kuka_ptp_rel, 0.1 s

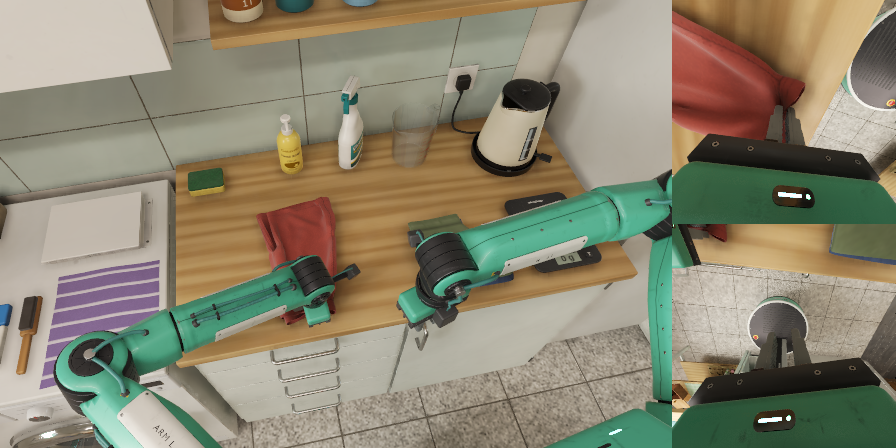R joints 108 21 -91 119 -72 87 -100, 407 -3 1083, 0 0 -100, 30 -95 0, 22. L joints 92 45 -105 115 77 -75 -11, 544 192 901, 16 1 -99, -98 -12 -16, 6. Torso joints 627. Base. Camera 113 197 1871, 56 -8 -83, -17 -99 -2

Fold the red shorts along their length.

R: PTP_REL {A1 0.02, A2 0.01, A3 0.01, A4 0.06, A5 0.00, A6 -0.01, A7 0.05}
L: PTP_REL {A1 0.10, A2 -0.07, A3 0.10, A4 0.07, A5 0.10, A6 -0.15, A7 0.10}
L: GRIP(0.0)
